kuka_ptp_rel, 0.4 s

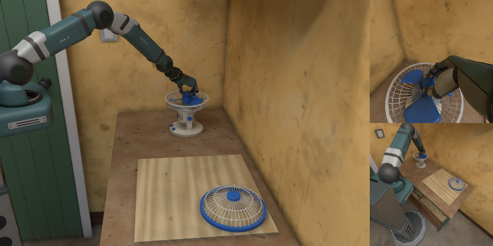R joints -7 59 75 1 48, 793 130 202, 21 48 -85, 87 -49 -6, 25, tips 14 27 124, 24 67 125, 6 66 124. Torso joints 778. Base. Camera -33 -1189 777, 47 77 -43, 85 -52 1

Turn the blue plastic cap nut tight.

PTP_REL {A1 -1.25, A2 0.95, A3 -4.50, A4 3.27, A5 -39.65}
GRIP(26.8)
SET_index({index_x 0.2, index_y 0.6, index_z 0.3})
SET_middle({middle_x 0.0, middle_y 1.3, middle_z 0.1})
